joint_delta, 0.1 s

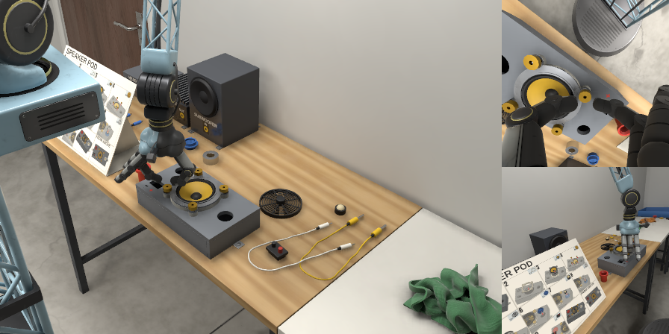R joints -23 65 -8 136 -21 -22 -90, 392 85 116, -1 0 -100, -63 78 1, 24, tips 0 -25 158, 30 123 158, 0 22 160, -30 125 157. Torso joints 883. Base. Camera -168 -977 996, 51 64 -58, 78 -62 0

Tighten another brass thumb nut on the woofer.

R497503499498501500497501t500500500i500502499m500500500r500500500 B500500500
